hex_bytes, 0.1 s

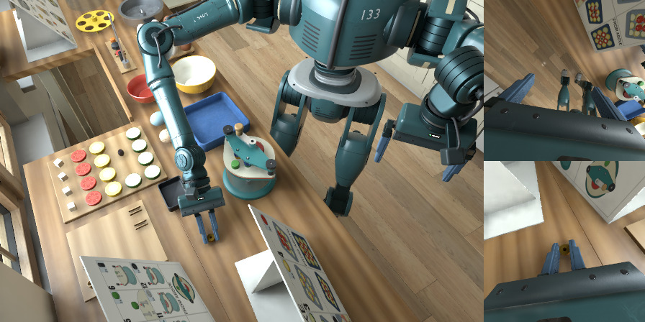R -104 853 394, 22 66 -72, -95 -1 -30, 19. L 298 543 389, 0 100 0, -92 0 38, 110. Base. Camera 869, -2 80 60, 100 3 0

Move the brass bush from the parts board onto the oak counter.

802804802800800800AC4800800800800800800000800800800
